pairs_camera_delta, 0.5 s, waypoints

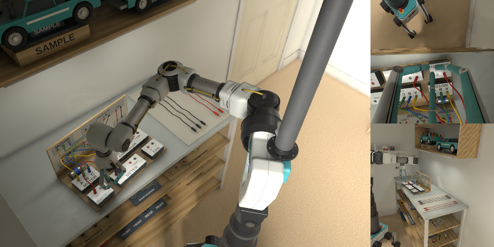R -298 239 1368, -4 69 73, -98 13 -18, 15, tips 0 -14 199, 11 8 199, -12 7 198. Base. Camera 2107, 4 -68 -73

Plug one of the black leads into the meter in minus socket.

position x=+118 y=-97 z=+32 rotation rx=-7.3 ry=+19.5 rz=+4.6 grip=+5 thumb thumb_x=+0 thumb_y=-3 thumb_z=+0 index index_x=+3 index_y=+0 index_z=+1 middle middle_x=-2 middle_y=+1 middle_z=+2 | base forward=+0 left=+0 turn_left=+0.0
